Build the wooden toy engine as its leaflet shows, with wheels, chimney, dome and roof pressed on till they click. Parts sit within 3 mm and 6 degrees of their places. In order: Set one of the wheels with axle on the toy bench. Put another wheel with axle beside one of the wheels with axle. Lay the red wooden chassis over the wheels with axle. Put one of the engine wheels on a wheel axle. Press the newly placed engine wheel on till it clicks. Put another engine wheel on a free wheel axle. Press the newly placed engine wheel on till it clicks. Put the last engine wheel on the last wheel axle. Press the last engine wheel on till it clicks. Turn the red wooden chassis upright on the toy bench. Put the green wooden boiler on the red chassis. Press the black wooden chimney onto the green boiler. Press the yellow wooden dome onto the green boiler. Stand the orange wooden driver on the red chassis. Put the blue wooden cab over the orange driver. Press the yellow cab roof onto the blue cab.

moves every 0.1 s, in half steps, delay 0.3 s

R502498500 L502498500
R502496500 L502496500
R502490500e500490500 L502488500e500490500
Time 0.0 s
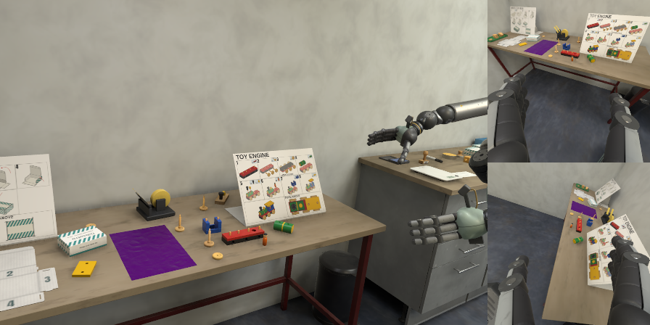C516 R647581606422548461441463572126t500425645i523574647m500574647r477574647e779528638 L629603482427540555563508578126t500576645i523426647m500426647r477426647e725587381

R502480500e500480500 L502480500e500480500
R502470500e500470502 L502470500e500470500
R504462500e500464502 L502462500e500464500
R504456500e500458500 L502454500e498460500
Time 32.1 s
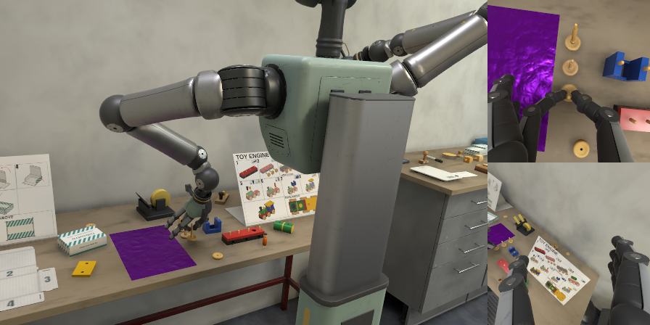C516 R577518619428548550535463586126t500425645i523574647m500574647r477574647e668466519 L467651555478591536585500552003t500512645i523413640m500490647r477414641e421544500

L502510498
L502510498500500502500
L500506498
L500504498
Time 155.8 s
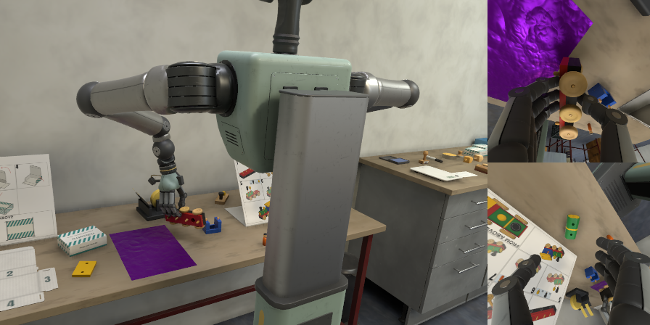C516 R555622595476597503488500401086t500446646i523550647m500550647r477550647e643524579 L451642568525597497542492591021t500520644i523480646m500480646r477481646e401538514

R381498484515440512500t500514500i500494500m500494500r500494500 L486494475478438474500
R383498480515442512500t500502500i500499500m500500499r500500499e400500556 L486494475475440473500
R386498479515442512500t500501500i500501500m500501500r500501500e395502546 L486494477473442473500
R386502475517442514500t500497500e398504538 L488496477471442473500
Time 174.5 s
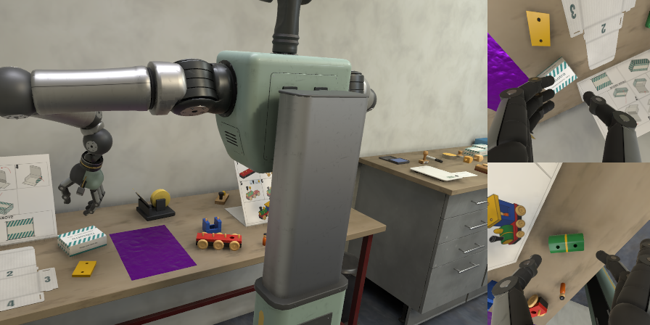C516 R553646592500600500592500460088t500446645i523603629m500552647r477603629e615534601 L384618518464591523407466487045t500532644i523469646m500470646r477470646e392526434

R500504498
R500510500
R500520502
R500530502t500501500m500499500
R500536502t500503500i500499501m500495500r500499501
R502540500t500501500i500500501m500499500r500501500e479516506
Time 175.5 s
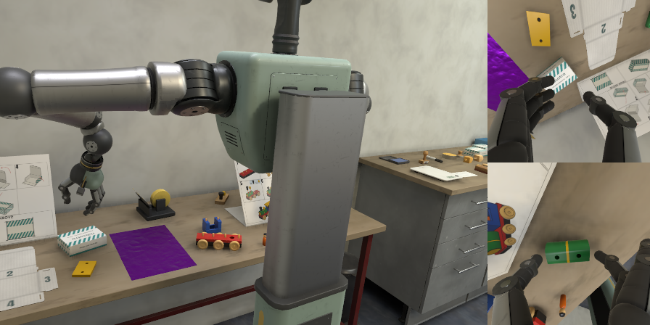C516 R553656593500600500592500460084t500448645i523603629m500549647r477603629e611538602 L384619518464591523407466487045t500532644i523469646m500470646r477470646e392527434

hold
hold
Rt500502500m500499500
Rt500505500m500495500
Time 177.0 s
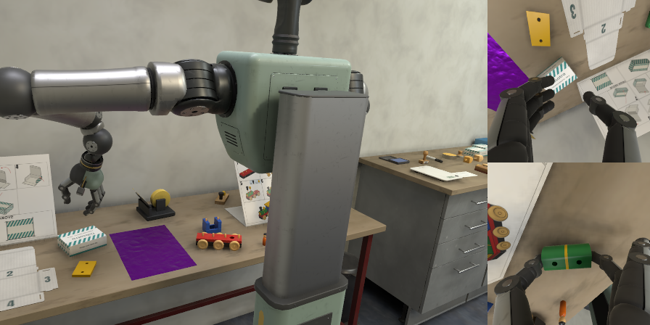C516 R552659593500600500592500460066t500454645i523597634m500538646r477599633e610540602 L384618518464591523407466487045t500532644i523469646m500470646r477470646e392527434

Ri500497502r500494504
hold
Rr500496502
R502492498
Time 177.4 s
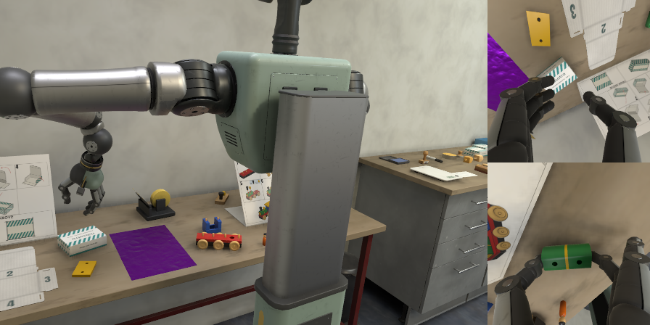C516 R552659593500600500592500460065t500455645i523591639m500538646r477591638e610540602 L384618518464591523407466487045t500532644i523469646m500470646r477470646e392527434

R500484498i500499501r500497501
R492472495500502500500m500466491r500496502
R483460490500508498500i500499500r500495502
R472452483500522498500t500524496r500495502
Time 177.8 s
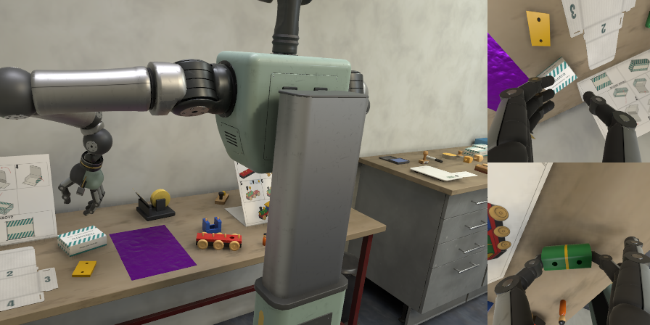C516 R552658593500600500592500460065t500455645i523589640m500538646r477585642e610540602 L384618518464591523407466487045t500532644i523469646m500470646r477470646e392527434

R460454478500536500500
R452462473502550500500
R447474471502560500500
R445482470500568500500e438508518
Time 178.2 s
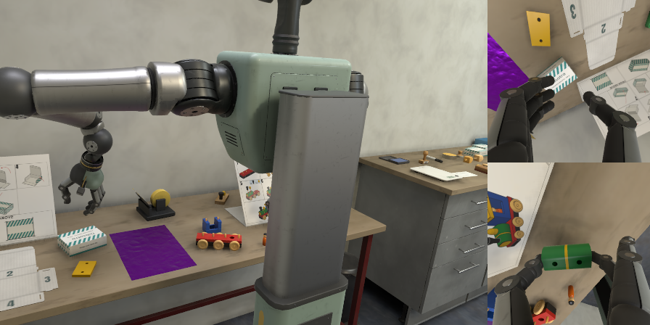C516 R548650590500600500586500449065t500455645i523584643m500538646r477579644e608537603 L384618518464591523407466487045t500532644i523469646m500470646r477470646e392527434

R447486471500570500500
R445486470500570500500
R447490469500570500500
R447490469500570500500
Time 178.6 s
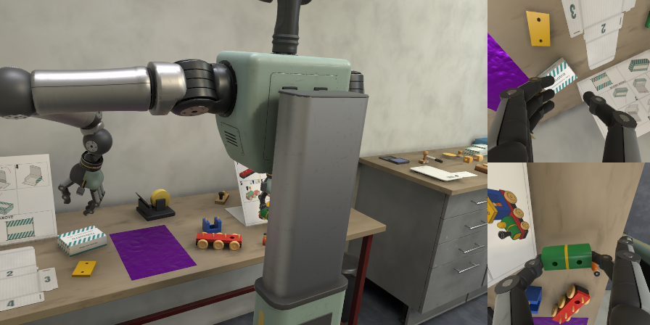C516 R536644584500600500554500416065t500455645i523583644m500538646r477579644e598538607 L384618518464591523407466487045t500532644i523469646m500470646r477470646e392527434

R445492468500570500500e431512505
R445494470502570500500e421492508
R447494471502570500500e421490504
R447494471500570500500e424488500
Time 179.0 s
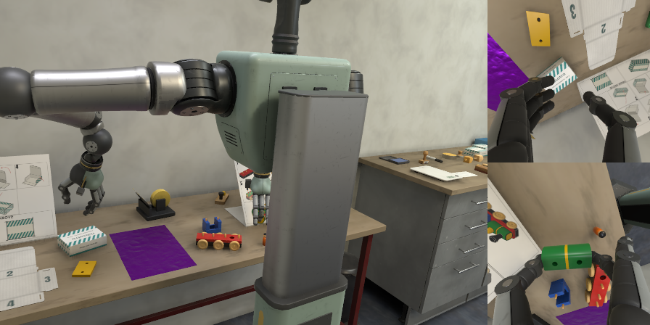C516 R523642577500600500504500400065t500455645i523583644m500538646r477579644e585542609 L384619518464591523407467487045t500532644i523469646m500470646r477470646e392526434

R447496471500570500500e428496495
R447496469500570502500e427496489
R447496469502568502500e429492489
R449498471502568500500e433500485
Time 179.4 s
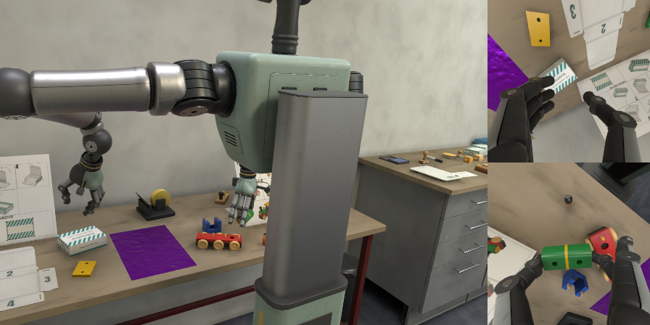C516 R511641571500600500453500412065t500455645i523583644m500538646r477579644e567541609 L384619518464591523407467487045t500532644i523469646m500470646r477470646e392527434

R447500469500570500500e430496481
R449500471500568502500e438502478
R449500471500566502500e440500476
R451504471500556502500e442496476
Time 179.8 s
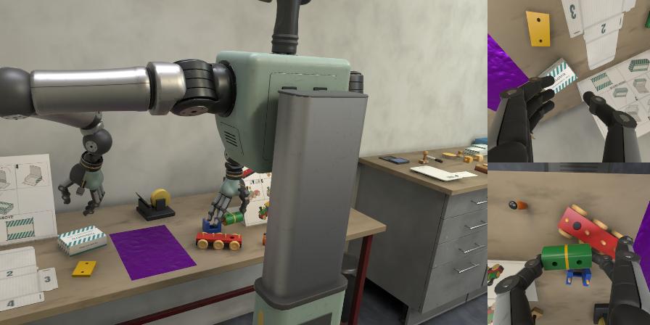C516 R499641564500600501415501447065t500455645i523583644m500538646r477579644e552540606 L384619518464591523407467487045t500532644i523469646m500470646r477470646e392527434

R452506473500544502500e444502472
R460506478500526502500
R470506483500514502500
R483506488
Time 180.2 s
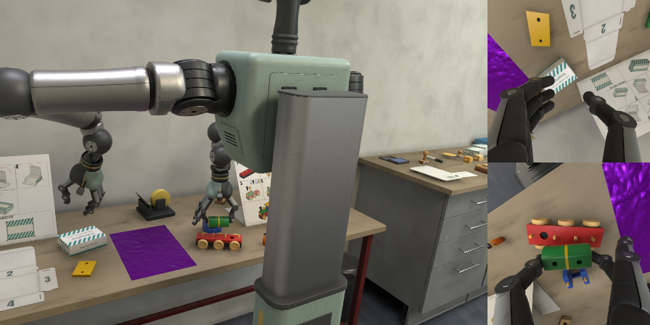C516 R487642558500600501400500490065t500455645i523583644m500538646r477579644e538540601 L384619518464591523407467487045t500532644i523469646m500470646r477470646e392526434

R493504493
hold
R502498498500500500500
hold
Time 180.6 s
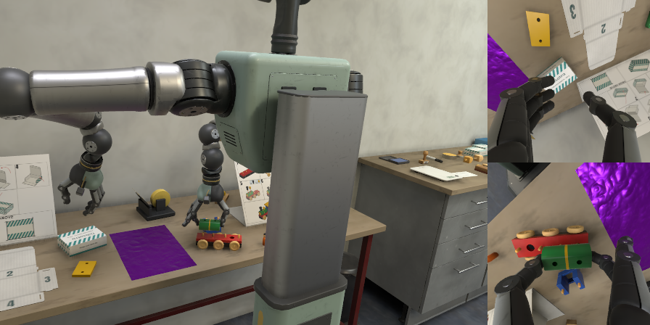C516 R481644555499600501400499500065t500455645i523583644m500538646r477579644e531542597 L384619518464591523407467487045t500532644i523469646m500470646r477470646e392527434

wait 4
R502500500502500500500
R502504500
R500506498502500500500
R500508498
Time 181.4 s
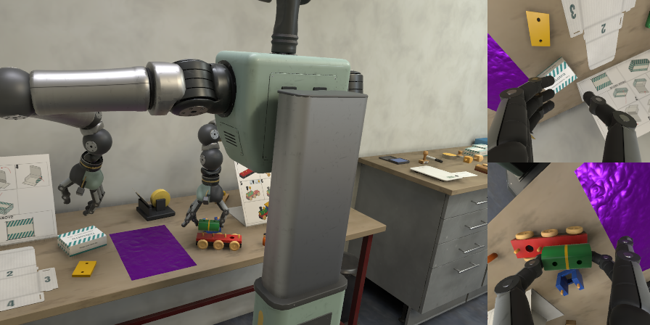C516 R480644555499600501400499500065t500455645i523583644m500538646r477579644e531542597 L384619518464591523407467487045t500532644i523469646m500470646r477470646e392527434

R502508500502500502500
R502508500
R502506500
R502504498
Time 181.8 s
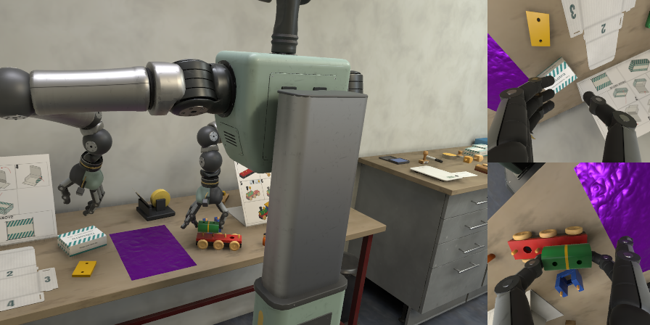C516 R480646555499600502400499500065t500455645i523583644m500538646r477579644e530543596 L384619518464591523407467487045t500532644i523469646m500470646r477470646e392527434

R502502498
R504504498
R504506500
R502508500
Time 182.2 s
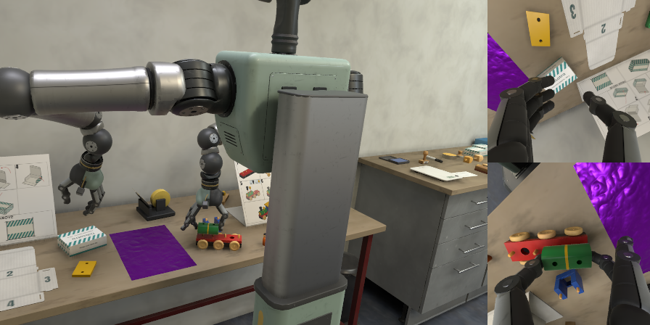C516 R480648555499600502400499500065t500455645i523583644m500538646r477579644e530544596 L384619518464591523407467487045t500532644i523469646m500470646r477470646e392527434

R502508500
R502506498
R502504498
R502502498
